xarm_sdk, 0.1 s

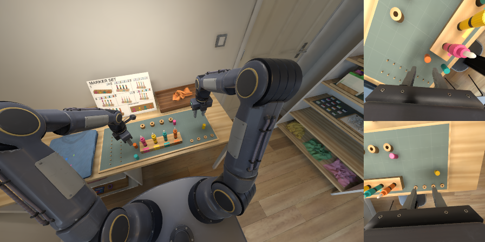R 470 -250 208, 0 0 -100, 1 -100 0, 40. L 466 188 114, 0 0 -100, -88 -48 0, 43. Base. Camera 45 -21 758, 59 -17 -79, -28 -96 0
right.set_servo_cartesian([470.3, -250.4, 208.2, -179.7, 0.0, 0.5])
right.set_gripper_position(311)
left.set_servo_cartesian([465.7, 187.8, 113.9, -179.9, 0.2, -61.3])
left.set_gripper_position(329)
base.move(0.0, 0.0, 0.0)

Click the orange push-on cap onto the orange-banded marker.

right.set_servo_cartesian([474.9, -278.6, 207.3, -180.1, 0.1, 0.3])
left.set_servo_cartesian([464.3, 171.6, 93.2, -180.0, 0.3, -67.8])
base.move(-0.1, 0.0, 0.0)
